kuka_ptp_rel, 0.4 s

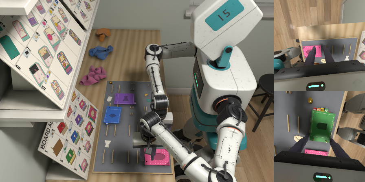R joints 92 -11 -98 89 93 -82 8, 323 133 837, 0 0 -100, -100 -1 0, 97. L joints 107 70 -99 121 98 -93 -34, 377 305 922, 0 0 -100, 100 9 0, 33. Torso joints 304. Base. Camera 417 828 1863, 1 -70 -71, -100 -2 1

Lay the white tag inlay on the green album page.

R: PTP_REL {A1 0.77, A2 0.16, A3 1.00, A4 0.19, A5 0.72, A6 -0.88, A7 -0.02}
